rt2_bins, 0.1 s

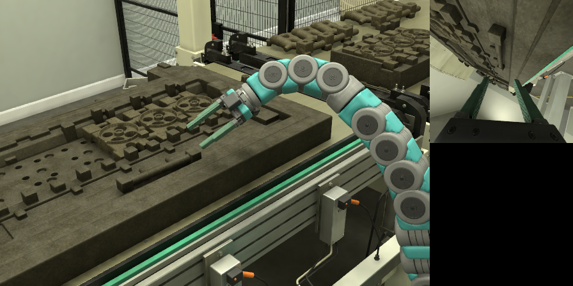R 585 317 340, 34 80 -50, -91 14 -40, 56. Camera -281 972 917, 68 -55 -49, -65 -76 -5

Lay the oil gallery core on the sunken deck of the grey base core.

1 128 128 128 128 128 128 76
